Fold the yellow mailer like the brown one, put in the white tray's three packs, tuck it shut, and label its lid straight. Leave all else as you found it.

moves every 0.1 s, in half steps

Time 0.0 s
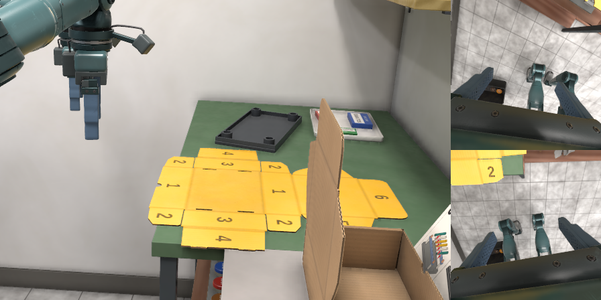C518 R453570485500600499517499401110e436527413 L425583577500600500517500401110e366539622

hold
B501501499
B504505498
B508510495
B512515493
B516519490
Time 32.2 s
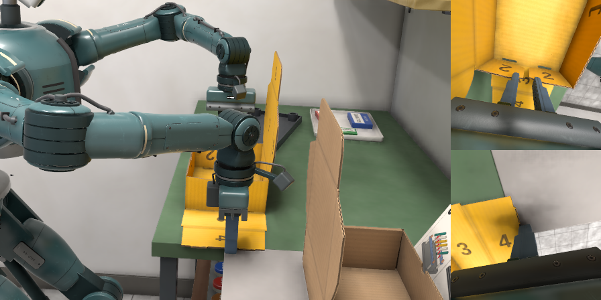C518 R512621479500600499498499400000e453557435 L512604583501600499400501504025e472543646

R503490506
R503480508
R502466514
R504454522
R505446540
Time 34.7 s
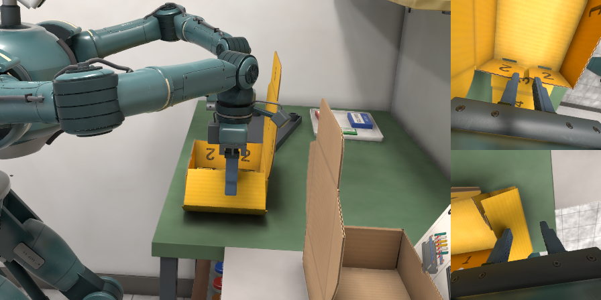C518 R511600503500600504498504400054e461547445 L512604583501600499400501504025e472543646

R492490550522500500520
R495506554528500499500
R495516556530500499508
R495524558532498495500
R495528556529498489490
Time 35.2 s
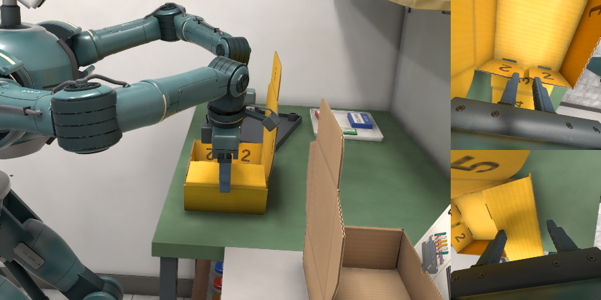C518 R509602517503596528499528404072e461553443 L512604583501600499400501504025e472543646

R503526544510500486500
R510520533492500487500e515488520
R509512519490500491500
hold
hold
hold
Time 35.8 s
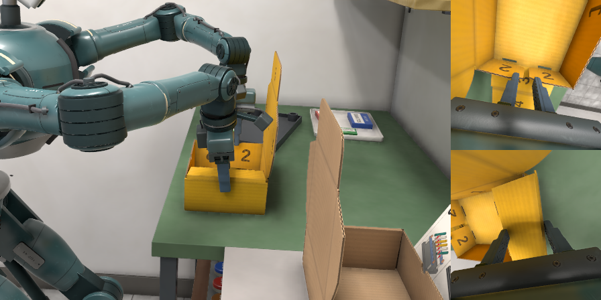C518 R510605524512595529502529404062e462553445 L512604583501600499400501504025e472543646

R509514507487502494494
R512524512476504488488
R512528508471504487500
R510532498473506486487
R511532492476506488500
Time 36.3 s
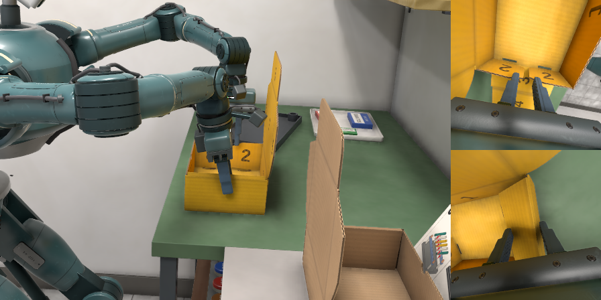C518 R511610525523597509500509400044e467549452 L512604583501600499400501504025e472543646

R511530494480504487490
R511524490488502486485
R510518488498500486477
R512510490502500488500
R514506488502500488490
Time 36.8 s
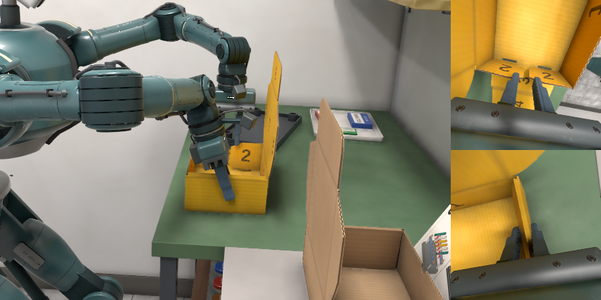C518 R513613522535594498498499400020e467549453 L512604583501600499400501504025e472543646

R511502490502500486491
R506500489500500486500
R504502489498500486500
R505506491497500484500
R505522493500502486500
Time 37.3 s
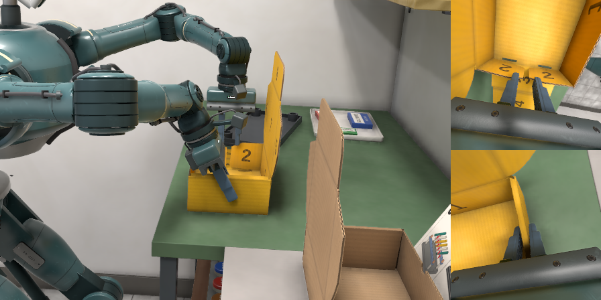C518 R514613520549587500499500400013e466549451 L512604583501600499400501504026e472543646

R503536493498502486496
R505546493498500486500
R507542495498500486500
R507538495499500482500
R505540495500500478500
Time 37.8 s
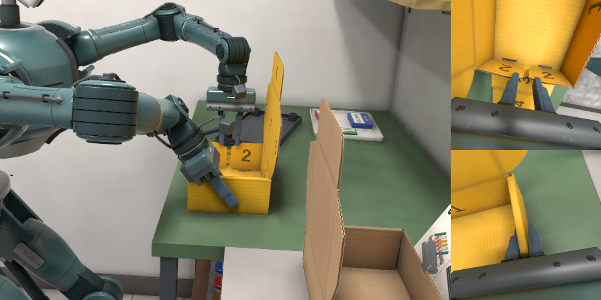C518 R515616520563578498498500400010e466553450 L512604583502600499400502504025e472543646

R501542496499500484500
R499546496
hold
hold
L502524502
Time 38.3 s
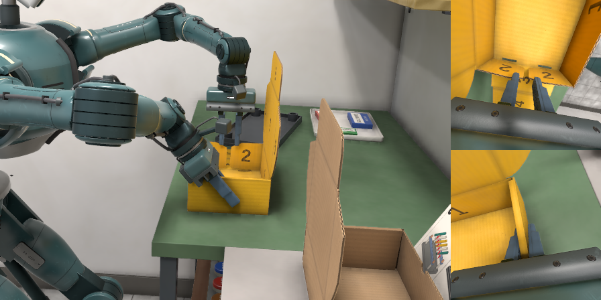C518 R516615520565576499497500400010e466553450 L512604583501600499400501504025e472543646

L499494504
L493462509503498504475
L485448521500482502500
L482458537500464500500
L487484553500448502500e466484540
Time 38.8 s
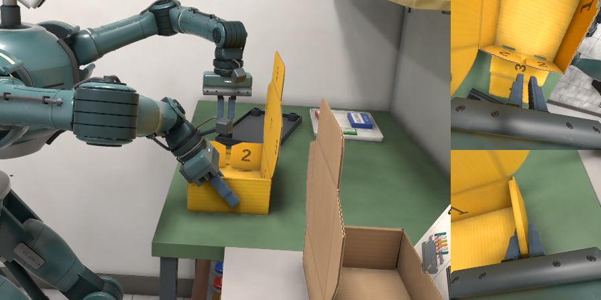C518 R515615520565576499497500400010e466553450 L509595588501600500401501490006e468540651

L494500562500436502500
L501508565500430500500
L503510566500426502500
L507510568500422502500
L509512565500422502500e469504532
